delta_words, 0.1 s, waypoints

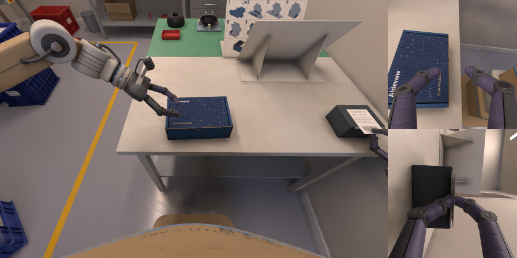R 619 465 311, -29 0 96, 0 -100 0, 0, tips 0 -4 146, 0 7 146. L -56 361 337, 79 61 -8, 4 -18 -98, 38, tips 0 28 146, 0 -27 147. Base. Head 0 54. Camera 1340, 0 82 58, 100 0 0

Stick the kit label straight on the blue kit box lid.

R up 9 near 32 tipaway 0t500522487i500469480 L near 1 tipaway 1 close 1t500500500i500500500 B500500500 E495498
